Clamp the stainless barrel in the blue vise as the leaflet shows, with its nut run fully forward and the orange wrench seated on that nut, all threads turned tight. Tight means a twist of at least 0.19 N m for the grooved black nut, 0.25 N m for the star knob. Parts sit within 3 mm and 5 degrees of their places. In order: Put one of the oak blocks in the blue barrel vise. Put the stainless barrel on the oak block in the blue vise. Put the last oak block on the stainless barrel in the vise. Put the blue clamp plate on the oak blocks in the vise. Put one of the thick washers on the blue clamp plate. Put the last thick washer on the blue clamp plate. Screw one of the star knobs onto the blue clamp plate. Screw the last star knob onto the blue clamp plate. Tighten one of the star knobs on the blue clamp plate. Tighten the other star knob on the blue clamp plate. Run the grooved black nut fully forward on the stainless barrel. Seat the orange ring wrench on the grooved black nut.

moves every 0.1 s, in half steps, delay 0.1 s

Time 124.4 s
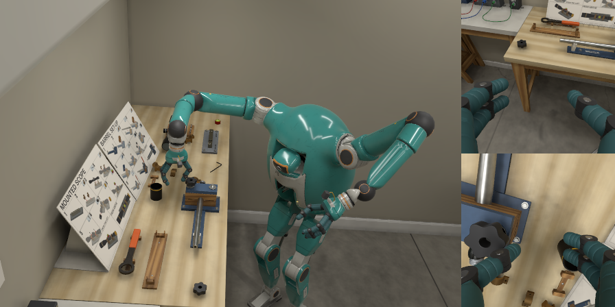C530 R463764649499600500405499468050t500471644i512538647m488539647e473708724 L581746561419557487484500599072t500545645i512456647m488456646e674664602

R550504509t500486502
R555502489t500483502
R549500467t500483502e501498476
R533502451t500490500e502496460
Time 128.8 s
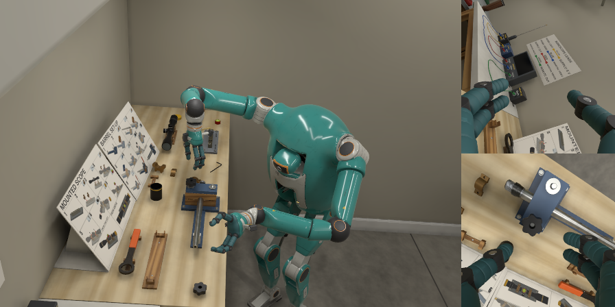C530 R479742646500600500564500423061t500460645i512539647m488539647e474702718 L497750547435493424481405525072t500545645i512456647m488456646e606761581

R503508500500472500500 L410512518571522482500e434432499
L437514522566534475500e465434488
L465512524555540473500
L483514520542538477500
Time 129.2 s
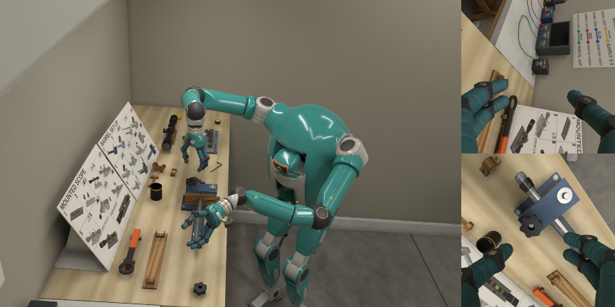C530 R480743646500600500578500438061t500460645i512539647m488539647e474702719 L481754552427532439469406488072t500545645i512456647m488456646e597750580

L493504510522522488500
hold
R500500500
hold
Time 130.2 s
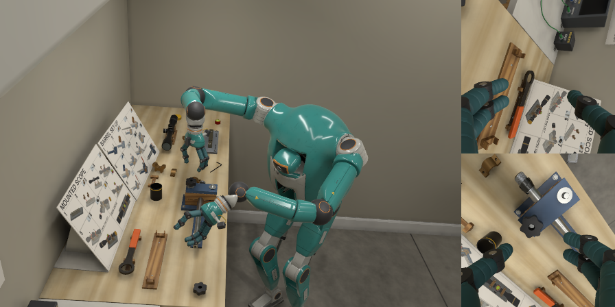C530 R479743646500600500577500436061t500460645i512539647m488539647e475702717 L476755555422549461456413478072t500545645i512456647m488456646e594744573

B527526473
B531530468
B533532465
B534533464
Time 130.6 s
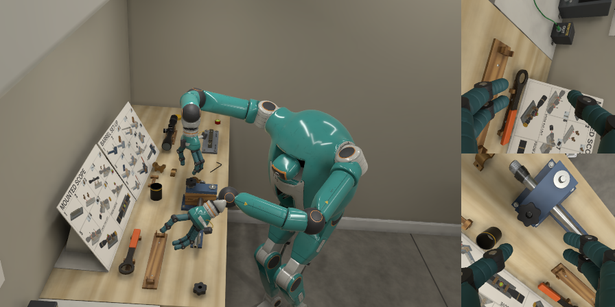C530 R474744639500600500571500429061t500460645i512539647m488539647e477702711 L464756549419550468454413482072t500545645i512456647m488456646e582744557

B534532464
B532531466
B529528469
B525523474
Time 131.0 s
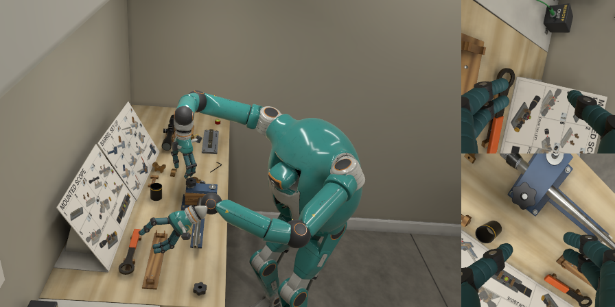C530 R468744633500600500563500422061t500460645i512539647m488539647e478702705 L448756545416550477452413487072t500545645i512456647m488456646e566744541

B519518480
B512512487
B505506494
B502503497
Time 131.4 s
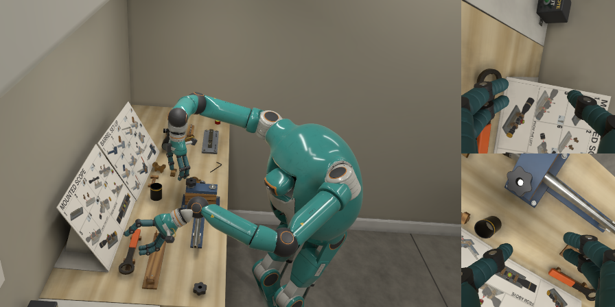C530 R464744630500600500559500419061t500460645i512539647m488539647e478702702 L439756543415550482451413489072t500545645i512456647m488456646e559744534

B504506494
B508513489
B511520483
B514525479
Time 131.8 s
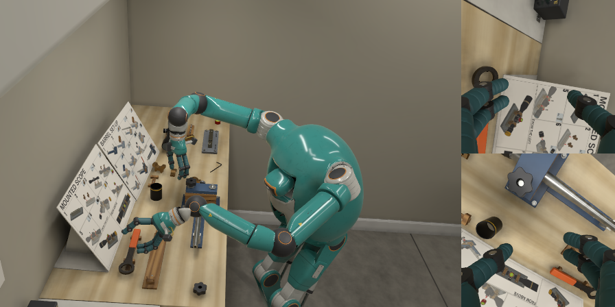C530 R464743631500600500557500418061t500460645i512539647m488539647e479702701 L437756544415550483451413490072t500545645i512456647m488456646e557744532

B517528475
B519531472
B521533470
B521535469
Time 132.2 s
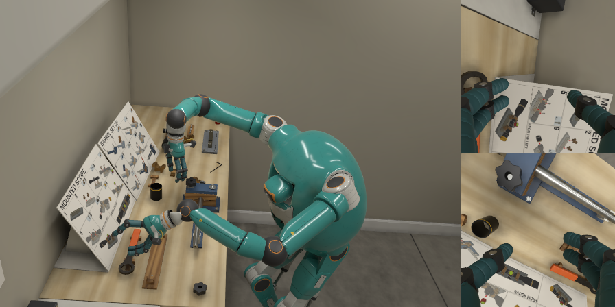C530 R462744626500600500550500414061t500460645i512539647m488539647e484702694 L429756541414550490451413494072t500545645i512456647m488456646e546744518

B521535468
R500500500 B521534469
B520532471
B517529474
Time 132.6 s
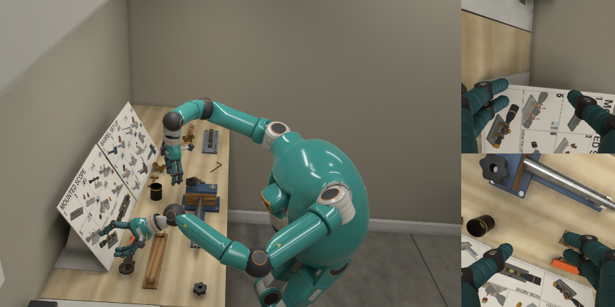C530 R460743621500600500542500409061t500460645i512539647m488539647e488702687 L418756540413550498450413499072t500545645i512456647m488456646e533744506

B515525478
B512520482
B509515486
B506510491
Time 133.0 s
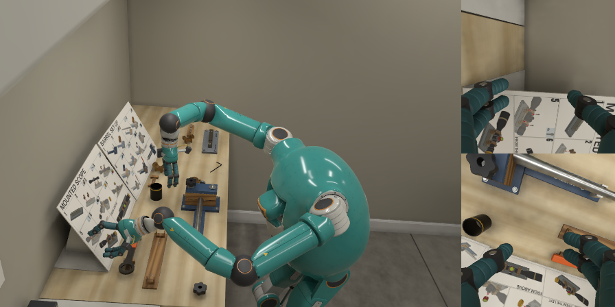C530 R458744617500600500536500407061t500460645i512539647m488539647e490702683 L411756539413550504450413502072t500545645i512456647m488456646e525744499

hold
hold
hold
hold
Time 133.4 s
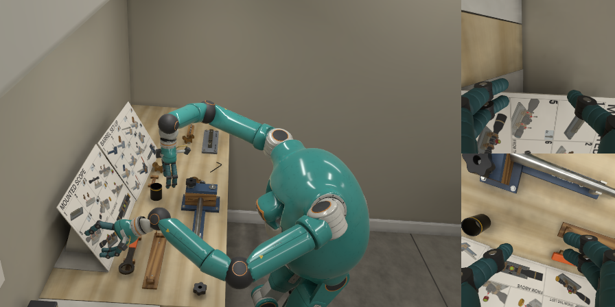C530 R458744617500600500535500406061t500460645i512539647m488539647e490702682 L410756539413550505450413503072t500545645i512456647m488456646e524744499

hold
hold
hold
hold
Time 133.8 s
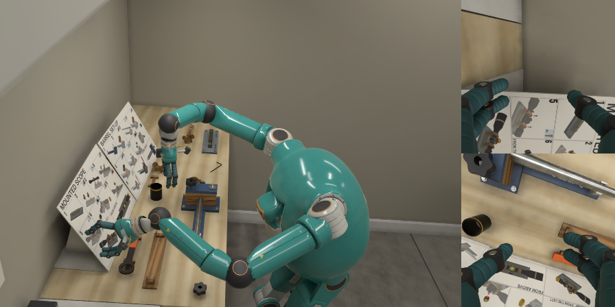C530 R457744617500600500535500406061t500460645i512539647m488539647e490702682 L410756539413550505450413503072t500545645i512456647m488456646e524744499

L477512492
L456526485500498500500
L447532489
L451528498
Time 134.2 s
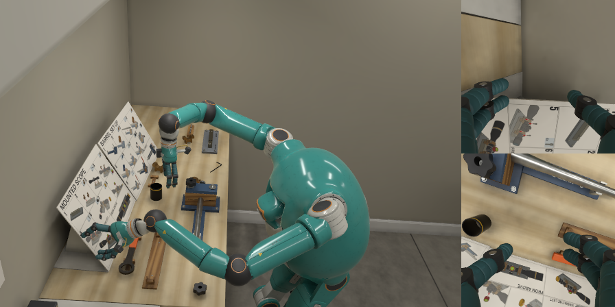C530 R458744617500600500535500406061t500460645i512539647m488539647e490702682 L405759538413550504450413502072t500545645i512456647m488456646e522743502

L462522505
L472516512
L485508521
L495504528
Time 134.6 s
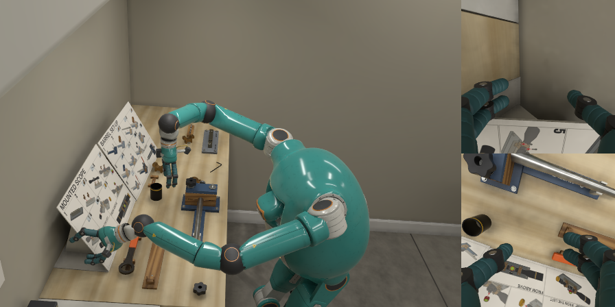C530 R458744617500600500535500406061t500460645i512539647m488539647e490702682 L396764539413550504450413502072t500545645i512456647m488456646e517741512

L501502531
L503500530
L502498533
L500498535m500500501
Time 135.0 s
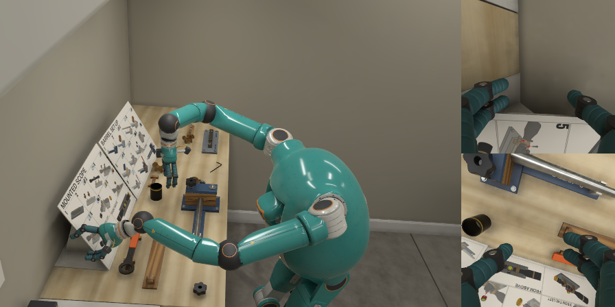C530 R458744617500600500535500406061t500460645i512539647m488539647e490702682 L396764544413550504450413503072t500545645i512456647m488456646e516741514

L500500533
L501500529
L502500519
hold
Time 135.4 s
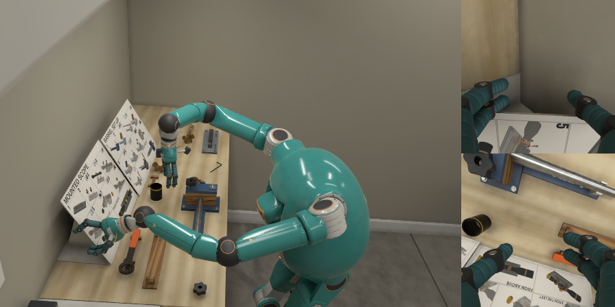C530 R458744617500600500535500406061t500460645i512539647m488539647e490702682 L396764552413550504451413503072t500545645i512456647m488456647e515741518

hold
hold
hold
L524486485m500500499
L550470471
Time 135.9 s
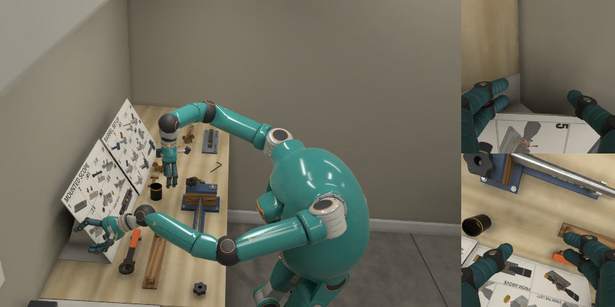C530 R457744617500600500535500406061t500460645i512539647m488539647e490702682 L397764552413550504451413503072t500545645i512456647m488456647e516742515

L568458467504498499500
L575454471511494498500
L564460473528486495500
L545468468546478491500e524520469
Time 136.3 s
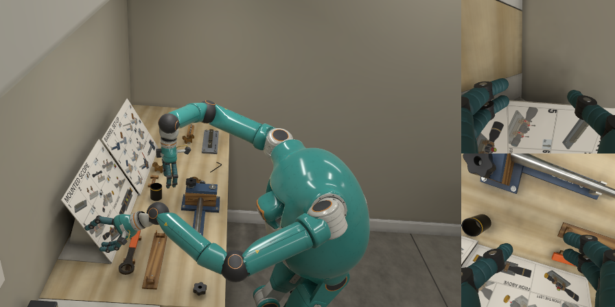C530 R458744617500600500535500406061t500460645i512539647m488539647e490702682 L412755546413550504450414495072t500545645i512456647m488456646e523745500

L531474464558472490500
L526478463564468489500
L524480463565466487500
L526482463565466487500
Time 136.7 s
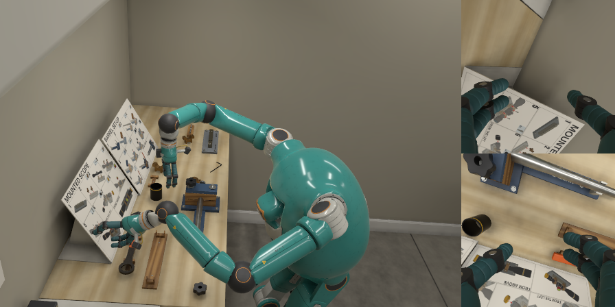C530 R457744617500600500535500406061t500460645i512539647m488539647e490702682 L419749538416554509449431449072t500545645i512456647m488456646e527749497

L527482465565464487500
L529484464565464487500
L531484466565464487500
L531486466565464487500e513528505
